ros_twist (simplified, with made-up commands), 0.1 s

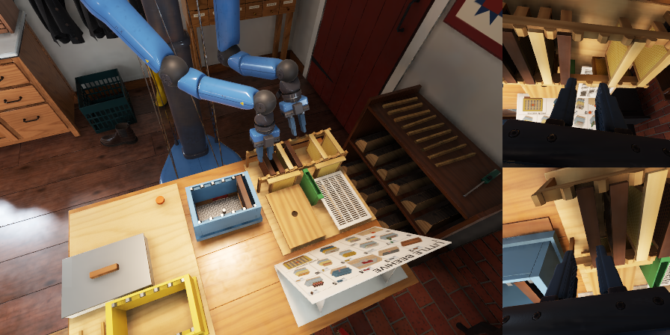R 517 197 154, 25 -1 -97, 2 100 -1, 28. L 470 355 191, 51 11 -85, 2 99 15, 28. Base. Camera 1011 -79 921, -51 23 -83, 36 93 4

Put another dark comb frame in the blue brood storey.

right_twist: {linear: {x: -0.007, y: 0.030, z: -0.034}, angular: {x: 0.00, y: -0.16, z: -0.02}}
right_gripper: {position: 0.028}
left_twist: {linear: {x: -0.103, y: 0.103, z: -0.042}, angular: {x: 0.11, y: -0.06, z: -0.03}}
left_gripper: {position: 0.028}
cmd_vel: {linear: {x: 0.000, y: 0.000}, angular: {z: 0.00}}
